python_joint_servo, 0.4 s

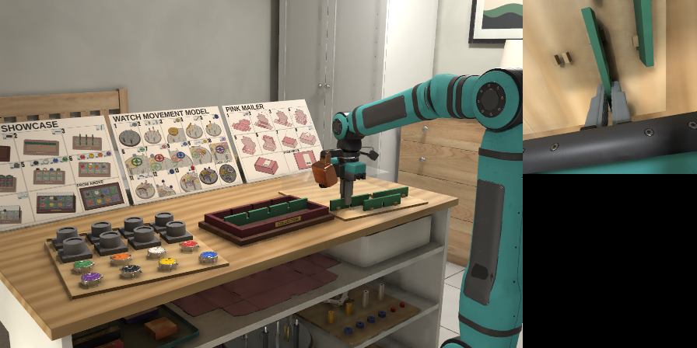R joints 38 -5 113 0 72 -96, 478 -328 34, 1 0 -100, -84 54 -1, 7. Base. Camera 47 1175 485, 42 -88 -23, -90 -43 1
arm.servo_j([0.669, -0.089, 1.975, 0.006, 1.248, -1.671])
arm.gripper.move(0.007)
base.move(0.000, 0.000, 0.000)

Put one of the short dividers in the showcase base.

arm.servo_j([0.655, -0.104, 1.905, 0.006, 1.334, -1.621])
arm.gripper.move(0.000)
